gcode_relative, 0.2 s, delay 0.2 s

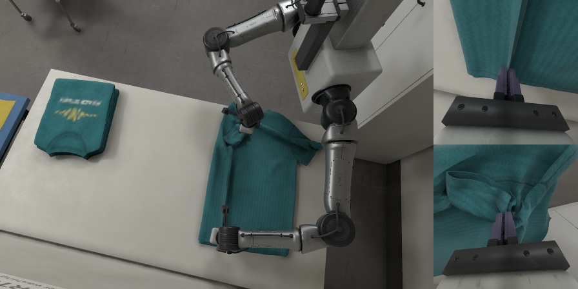R 308 135 65, -5 -13 -99, -34 -93 14, 3. L 482 570 37, 13 -4 -99, -93 34 -13, 3. Base. Camera 534 575 1138, -8 -33 -94, -99 14 3

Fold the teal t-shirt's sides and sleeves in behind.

T1 G91 G1 X0.7 Y4.4 Z-5.6 A-4.0 B1.4 C-0.1 S1.3
T2 G91 G1 X-1.2 Y0.4 Z-3.4 A-1.4 B-4.8 C0.1 S0.4
